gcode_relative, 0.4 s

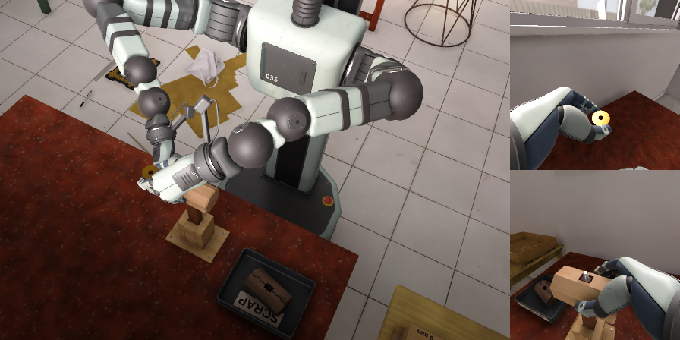R 505 -59 243, 0 75 -66, 100 0 0, 50, tips 13 8 105, 17 71 106, 4 70 105, -10 71 102. L 607 -53 438, -16 -73 -67, -98 20 0, 14, tips 13 -20 104, 13 -54 105, 5 -38 53, -8 -35 47. Base. Camera 911 272 1087, -51 -22 -83, -46 89 5

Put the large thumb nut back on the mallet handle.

T1 G91 G1 X0.1 Y-5.6 Z-0.6 A0.0 B0.0 C0.0 S53.0
T1 M100 (thumb) 0.9 -21.4 2.1
T1 M100 (index) 0.1 11.0 0.1
T1 M100 (middle) -0.1 8.0 1.0
T1 M100 (ring) -0.1 4.0 0.0
T2 G91 G1 X-49.6 Y1.8 Z-63.4 A1.5 B-0.2 C0.0 S0.0
